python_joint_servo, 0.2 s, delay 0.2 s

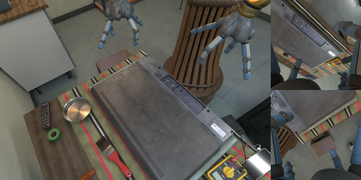R joints 51 3 -11 116 8 -114 86, 463 -529 263, 15 3 -99, -54 -84 -11, 148, tips 0 -87 179, 143 0 160, 0 81 179, -143 0 160. L joints 21 38 -76 101 41 -95 15, 583 -105 291, 7 -20 -98, -64 74 -20, 148, tips 0 87 179, 146 0 157, 0 -80 179, -146 0 158. Torso joints 592. Camera 1117 -329 775, -55 -14 -83, -16 99 -6
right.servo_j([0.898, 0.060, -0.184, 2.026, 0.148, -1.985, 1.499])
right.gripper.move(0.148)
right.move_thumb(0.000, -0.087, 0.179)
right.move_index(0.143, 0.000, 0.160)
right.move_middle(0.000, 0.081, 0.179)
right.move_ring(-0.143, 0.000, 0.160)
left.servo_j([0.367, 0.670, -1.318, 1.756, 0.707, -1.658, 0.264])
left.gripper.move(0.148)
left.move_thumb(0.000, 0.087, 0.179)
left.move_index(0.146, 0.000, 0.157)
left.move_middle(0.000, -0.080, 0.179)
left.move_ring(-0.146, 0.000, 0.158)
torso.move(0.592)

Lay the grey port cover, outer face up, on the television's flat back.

right.gripper.move(0.120)
right.move_thumb(0.000, -0.074, 0.179)
right.move_index(0.146, 0.000, 0.157)
right.move_middle(0.000, 0.063, 0.179)
right.move_ring(-0.146, 0.000, 0.157)
left.servo_j([0.389, 0.585, -1.350, 1.768, 0.559, -1.548, 0.344])
left.gripper.move(0.119)
left.move_thumb(0.000, 0.074, 0.179)
left.move_middle(0.000, -0.062, 0.179)
left.move_ring(-0.146, 0.000, 0.157)
